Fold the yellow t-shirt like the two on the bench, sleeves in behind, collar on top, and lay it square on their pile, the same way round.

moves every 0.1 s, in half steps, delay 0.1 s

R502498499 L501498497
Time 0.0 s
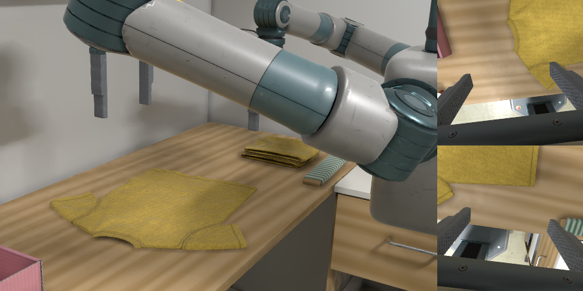C517 R535594598500600500547500588128e594546656 L460571525500600500547500588128e472516441

R504498507499496498500
R506496519501490497500e511494503
R510496532503482495500e520484504
R513494542504478492500e525478505
R514492550503474491500e527480506
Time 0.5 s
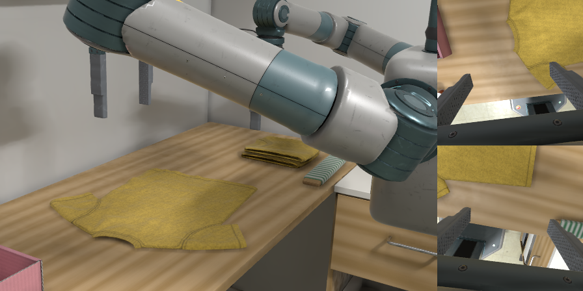C517 R537594602502600501540498592128e597544657 L460571525500600500547500588128e472516441

R515492556503472491500e528476504
R515492562503468491500e529484506
R516492566503466489500e526484504
R518492570505464488500e526478502
R519492576504462486500e529464499
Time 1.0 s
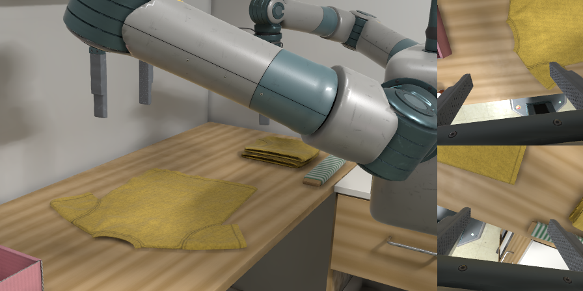C517 R540593615510599504518494598128e603540658 L460571525500600500547500588128e472516441

R520490578507460487500e530454497
R519490582506458486500e529458497
R520488584506458486500e524464497
R521490588506456486500e524464495
R520488590506456486500e523460493
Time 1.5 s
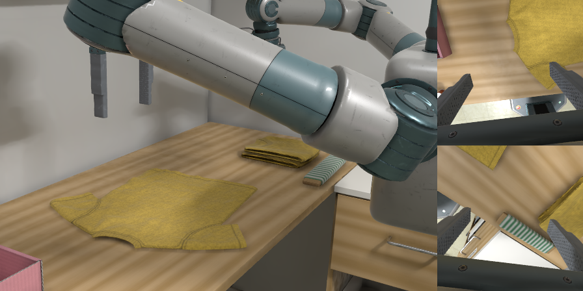C517 R543591633517598511488491599128e610531657 L460571525500600500547500588128e472516441

R520488590506454486500e521466493
R520488590506454486500e519468494
R522488590506454486500e518480497
R522488590506456486500e516490499
R519488588506456486500e515500502
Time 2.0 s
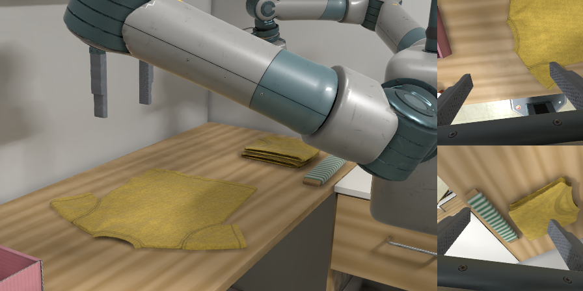C517 R547589652522595521456491589128e615526657 L460571525500600500547500588128e472516441

R519490586506456486500e511504503
R517488583506458486500
R516490579506460486500
R515490575507462487500
R514490571505464488500
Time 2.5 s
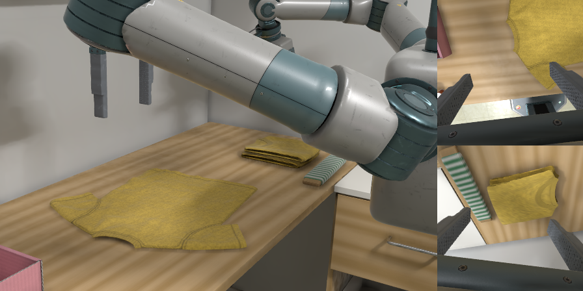C517 R550588669524592531431494572128e619527657 L460571525500600500547500588128e472516441

R513490567505466488500
R513490563505468490500
R512492557505470490500
R512492551504472492500
R508492546504476492500e508498500
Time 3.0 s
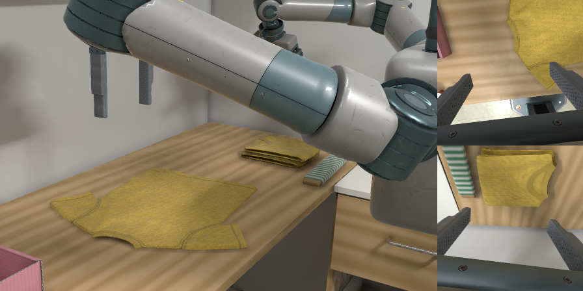C517 R553586682523589538416498554128e623529658 L460571525500600500547500588128e472516441

R506492534503482495500
hold
R504496505
hold
hold
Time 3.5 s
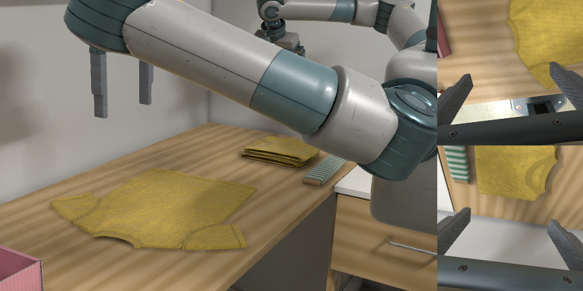C517 R554586687522589541412500547128e624528658 L460571525500600500547500588128e472516441

hold
hold
hold
R501496496
R500494494
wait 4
R505502484497500497500
R509506470494502494500
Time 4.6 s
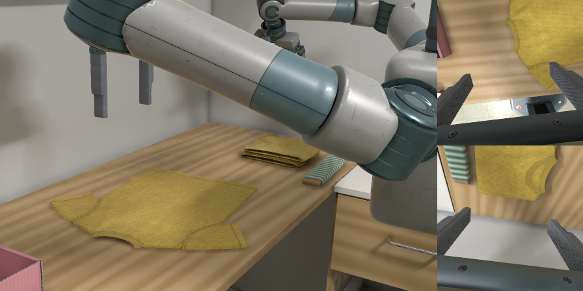C517 R554585687522588541412500547128e624528658 L460571525500600500547500588128e472516441

R512510452493502490500
R515512441490504488500
R517516432487504485500
R519518425485504484500e472494496
R519518421485504484500e470480492
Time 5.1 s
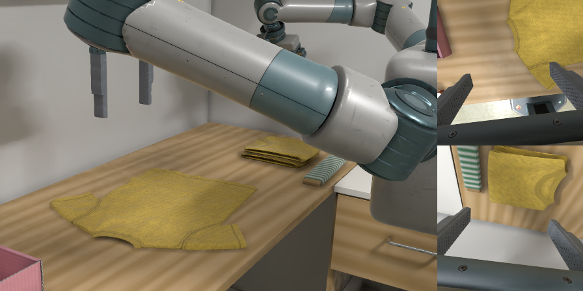C517 R556588676530589535413510549128e621528658 L460571525500600500547500588128e472516441

R521518418485504484500e470476491
R521518418484504482500e468482491
R521518420484504482500
R519516427485504484500
R517514432485504486500
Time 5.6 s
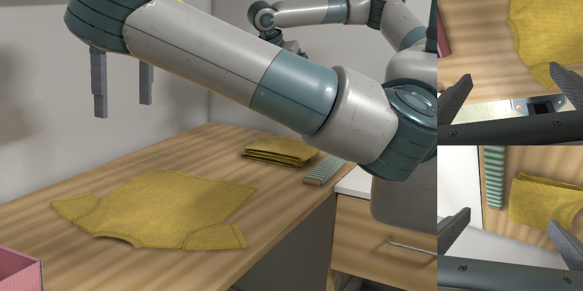C517 R560593660541588524417526549128e616525656 L460571525500600500547500588128e472516441

R515512441488504487500
R514510450490504488500
R510506465
hold
hold
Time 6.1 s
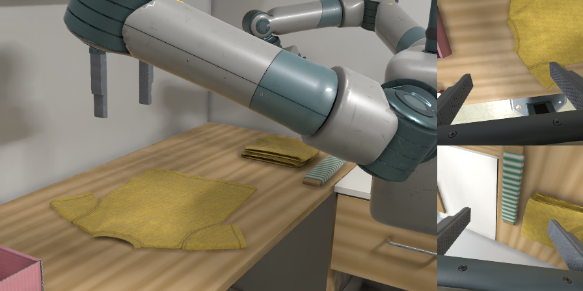C517 R562595650549586517420535549128e612526656 L460571525500600500547500588128e472516441

hold
hold
R492504488501506504496 L518510503500496500496
R484508476502512506492 L531522507500494500492
R475514466503520510500 L547534510500490500500
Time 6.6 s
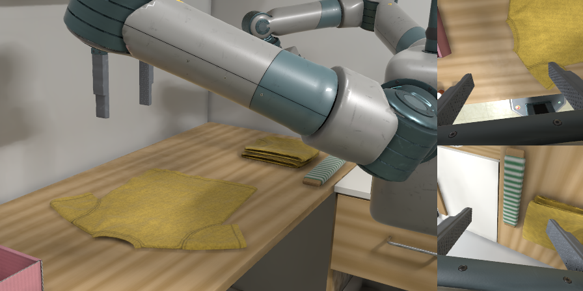C517 R561596649548586516421534551120e612526656 L462572526500600500546500589120e471516442

R472516463504524511494e473496494 L554540512500488500494
R468518458504528513500 L559544513500486500500
R467520456506530513494 L563548514502486499494
R464522452506532513500 L567552515502486499500
R462526451507534515493 L570554516502484499493e494508523
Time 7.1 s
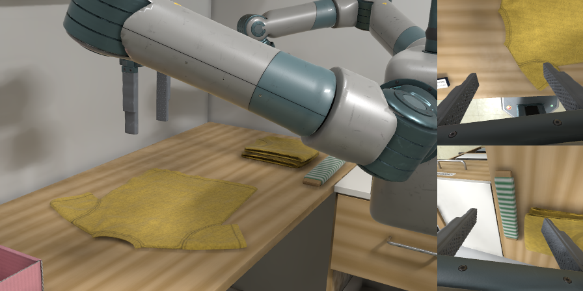C517 R555600640543590510430526567108e607525655 L474582529500600500538500593108e471518444

R459528450507536517500 L572558517500482500500e494508529
R459530450505538517493 L572560517500482500493e496508535
R459532448506540519500 L574562517500482500500
R459534450506542519492 L572562517501480497492
R459536450508544520500 L572564517501480497500
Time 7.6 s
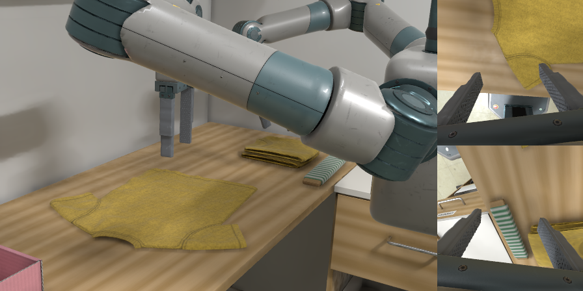C517 R546607630534594504449515584086e602526654 L489595533499600500525500597086e470519450

R462538451508544520492 L570566516501478497492
R462538453508544520500e482504497 L567566515500478500500
R463538455507546521492 L564564516500478500492
R466538458507546521500 L561564514500478500500
R469540460508546520492 L556566512502478499492e499522551
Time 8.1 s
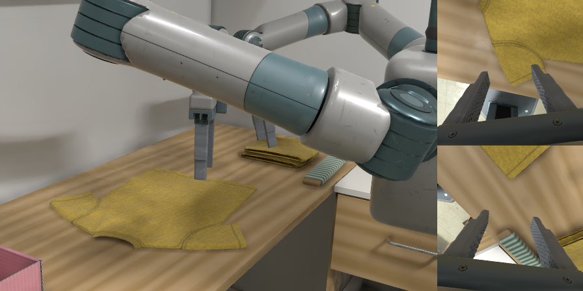C517 R538615621521598501477504597070e599528654 L502608536500600500509500600070e469523461

R472540463508546520500 L550564512502478499500
R473540467508544520494 L545562511502480499494
R478540469506542519500 L540558508502482499500
R481540472505538515497 L536556508500484500497
R486538475502532512500 L531554505500484500500
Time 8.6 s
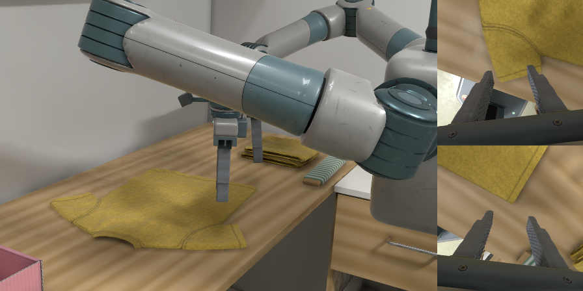C517 R533624615508600502508497600053e597530654 L511622539500600500495500600053e469529470

R487538477500526508500e480516498 L527552506500488500500
R489536478500524508500e482514497 L525548505500490500500
R490536480500522506495e483518499 L522544504502492499495
R492534482498520507500e485518498 L520540502502492499500
R493532485497518505500 L515538502502492499500
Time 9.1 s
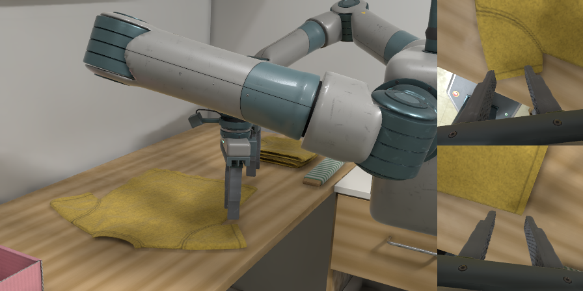C517 R530632611503600501526498597048e594533654 L516632540500600500487500599048e469535476

R494530487499516504500 L513534500500492500500
R496528489499514504497 L511532501500492500497
R497526490499514504500 L509528501500494500500e500516515
R498522492499512504500 L506522500500494500500
R498514494 L504514499
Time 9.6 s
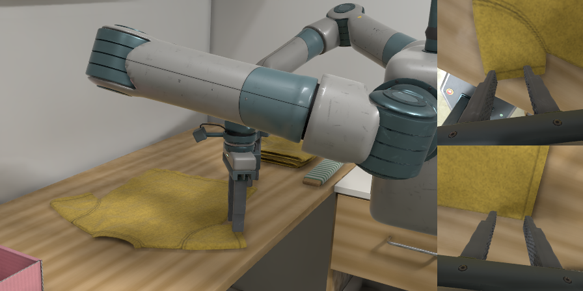C517 R529638609500600500536500593045e592537654 L518638541500600500482500598045e469539480

hold
L501502497
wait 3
L501498497
L503496495
hold
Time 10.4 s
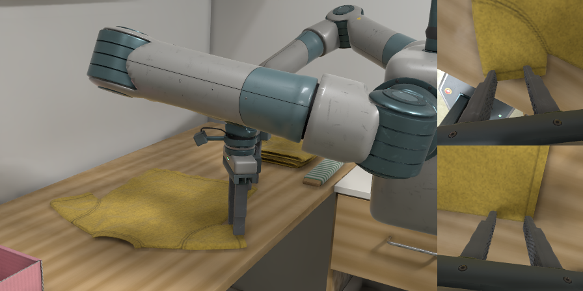C517 R529640609500600500537500593045e592537654 L518639541500600500481500598045e469540480

hold
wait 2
R501502497 L501502497
R500508500 L501508497
R500516500 L501512497
R501518502 L499510498
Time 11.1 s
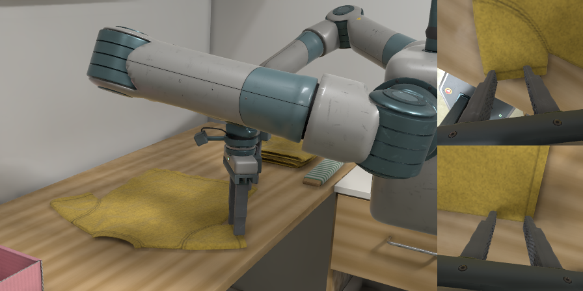C517 R529640609500600500537500593045e592538654 L519640541500600500481500598045e469540480

R500520500 L499508498
R500520500 L499506498
R500518500 L501506497
R500512500
R500508500 L501502497
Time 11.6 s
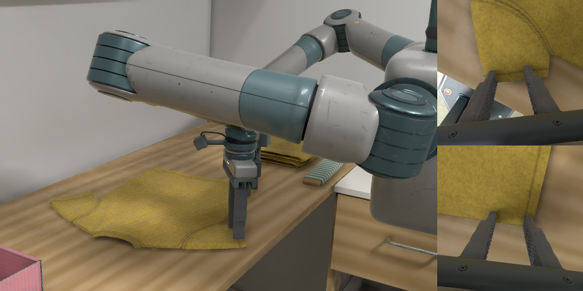C517 R529645610500600500537500593045e591541654 L518642541500600500481500598045e469542481

R502506499 L501502497
L501504497
R502504499 L500506500
L500506500
R502502499 L500506500
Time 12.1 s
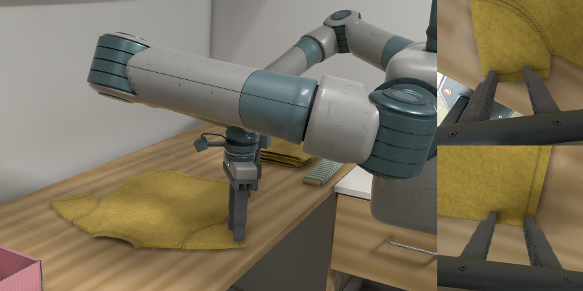C517 R528645610500600500537500593045e591541654 L519643541500600500481500598045e469543481

L501504497
hold
L501502497
hold
hold
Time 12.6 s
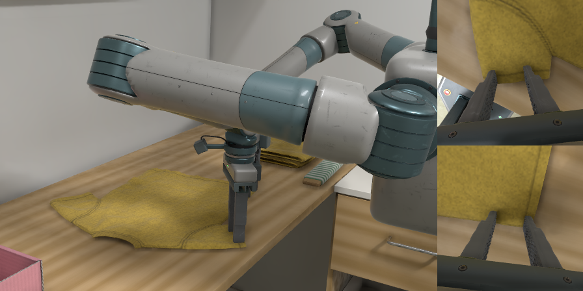C517 R528645610500600500537500593045e591541654 L519644541500600500481500598045e469543481

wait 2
L502502499
L502504499
L499504498
L499504498
hold
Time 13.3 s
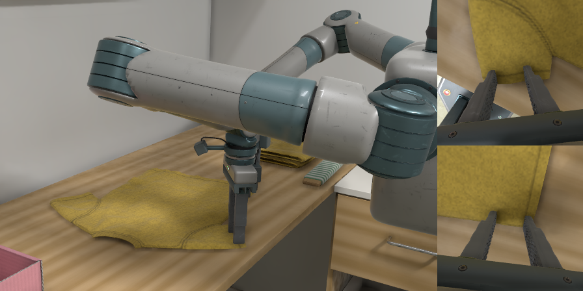C517 R528645610500600500537500593045e591541654 L519645541500600500481500598045e469544481

hold
hold
hold
L501502497
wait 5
L499504498
R502504499
hold
R501504497500502500493 L501502497500500500493
R501502496
R500502492500500500495 L501502497500500500494
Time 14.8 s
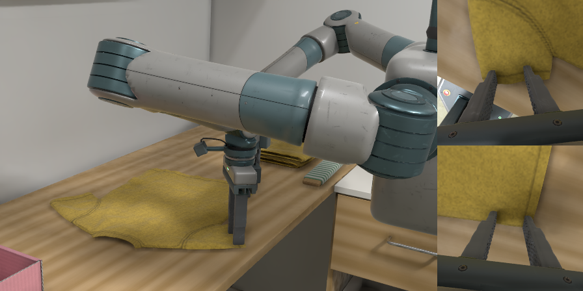C517 R528645610499600500538500593038e591541654 L519645541500600500481500598038e469544481

R499504490
R499504490500500500495 L501504497500500500496
R499502490
R499502490499500498495 L501502497500500500494
R499504490
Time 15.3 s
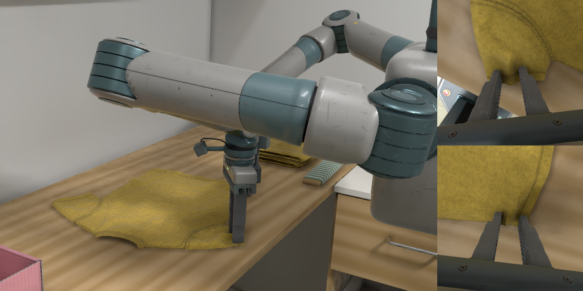C517 R528645609499600500538500593024e590541654 L519645541500600500481500598024e468544481

R499504490499500498495 L499502498500500500495
R499504490
R499502490500500500494 L501504497500500500494
R499504490
R499504490500500500496 L501502497500500500496
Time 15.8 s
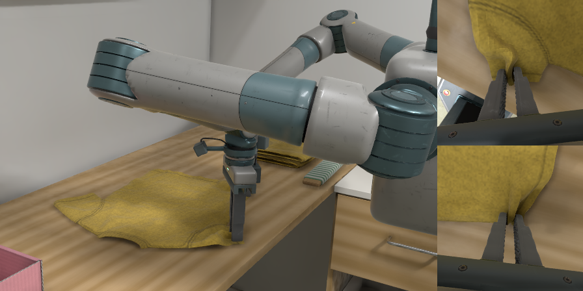C517 R527645607500600501538500593013e588541653 L519645541500600500481500598014e469544481

R498504488
R499504490500500500497 L501502497500500500497
R499504490
R500502492 L501504497
hold
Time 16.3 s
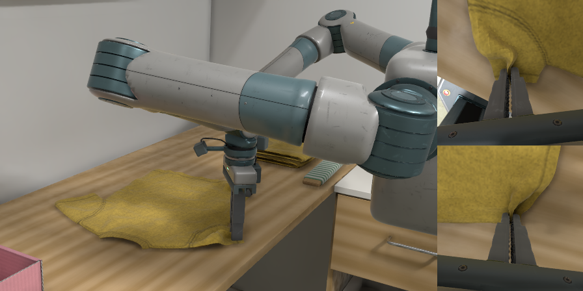C517 R527645606499600501538499593004e587541653 L519645541500600500481500598005e469544481

R502504493
L501502497
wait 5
L501504497
hold
hold
L501502497
hold
hold
hold
hold
L501504497
hold
hold
L501502497
hold
hold
hold
hold
L501504497
hold
hold
L501502497
hold
hold
hold
L501504497
hold
hold
L501502497
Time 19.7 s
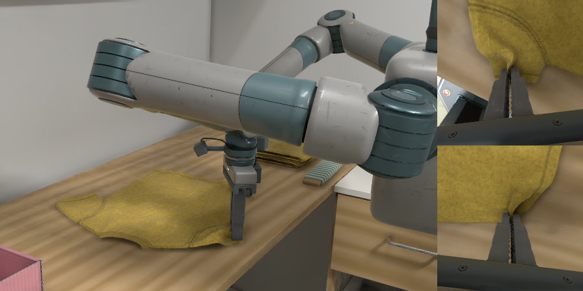C517 R527645605499600501538499593004e586541653 L519645541500600500481500598005e468545481

hold
hold
hold
hold
L499504498
hold
hold
L501502497
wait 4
L501504497
hold
hold
L501502497
hold
hold
R501500497497500499500 L499498496
R501496497 L499492496
R501494497 L497486497
R501490497497500499500 L496480499
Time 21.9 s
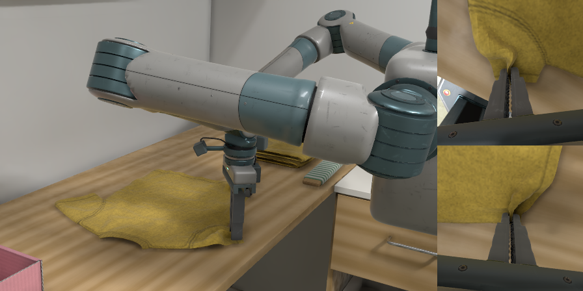C517 R527645605500600500538500593004e587541653 L518644541500600500481500598005e468544481

R499486498 L496476499500502500500
R497484499499500496500 L494474500499504498500
R496484501498500492500 L490472501499506496500
R494482500497500490500 L484470503498508494500
R492482502496500489500 L480466504498512494500
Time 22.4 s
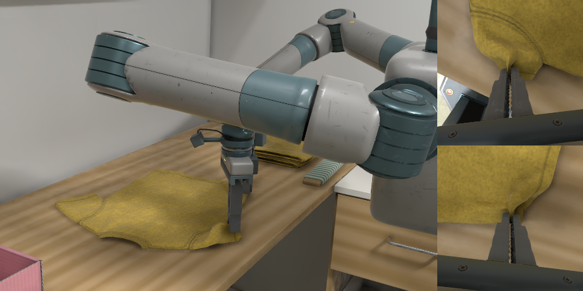C517 R526642606503600498538500593004e586540652 L516639541502600499484501599005e468541478

R492482502494500487500 L477464507498514492500
R490482503494500487500 L474464510498514492500
R489482504494500487500 L470464511498514492500
R486482502496500487500 L468466510498514492500
R486482502496500487500 L466466511498516492500
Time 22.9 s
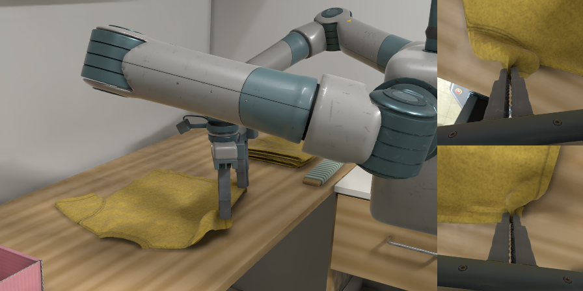C517 R524639607512599494538501593004e583539651 L511632544507600497494503600005e468538475

R486484502496500487500 L466468511499516490500
R487484504495500485500 L466468511499518490500
R487486504493500485500 L464470513499518490500
R485486505494500487500 L464472513499518490500e499502496
R485488505494500487500 L464476513500518492500e499502498
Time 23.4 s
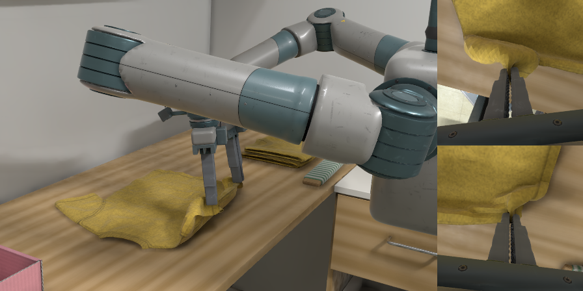C517 R520636608523597490538501592004e577540648 L503626547514599494507505600005e467539472

R483488505496500489500 L464476513501516491500e499504498
R485490505496500489500e464502480 L466478513500516492500
R485490505496500489500 L466480513500516492500
R485492505496500489500 L469484510500514492500
R487492504497500490500 L472486511500512494500
